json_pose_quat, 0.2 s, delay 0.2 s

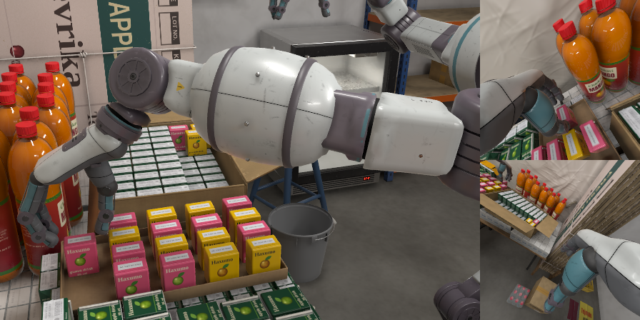R 451 -559 427, 0 0 -100, 100 0 0, 119, tips 21 -14 152, 30 130 154, 6 130 155. L 1060 87 221, 3 0 -100, -100 -4 -3, 52, tips 22 -22 153, 34 -93 154, 9 -94 155. Base. Camera 992 775 622, -24 -88 -41, -96 26 0
{"right": {"position": [0.451, -0.559, 0.427], "rotation": [0.000, 0.707, 0.707, 0.000], "gripper": 0.119, "thumb": [0.021, -0.014, 0.152], "index": [0.030, 0.130, 0.154], "middle": [0.006, 0.130, 0.155]}, "left": {"position": [1.060, 0.087, 0.221], "rotation": [0.010, -0.721, 0.692, -0.010], "gripper": 0.052, "thumb": [0.022, -0.022, 0.153], "index": [0.034, -0.093, 0.154], "middle": [0.009, -0.094, 0.155]}, "base": [0.000, 0.000, 0.000]}

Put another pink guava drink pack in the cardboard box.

{"left": {"position": [1.066, 0.086, 0.206], "rotation": [0.012, -0.721, 0.693, -0.014], "gripper": 0.051, "thumb": [0.021, -0.021, 0.153]}}
